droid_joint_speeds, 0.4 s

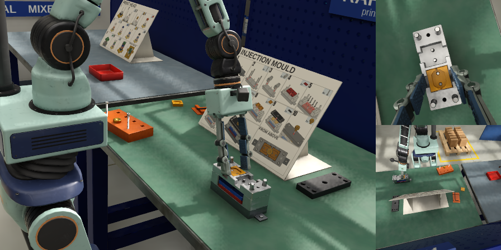R joints 0 28 -28 129 -17 18 80, 364 -254 90, 0 -34 -94, -100 -1 0, 48. Torso joints 431. Base. Camera -236 -913 548, 52 76 -39, 84 -54 8

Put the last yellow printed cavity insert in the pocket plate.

[-0.29, -0.23, -0.05, 0.04, -0.07, 0.21, 0.07, 0.63, 0.000, 0.000, 0.000, 0.000]
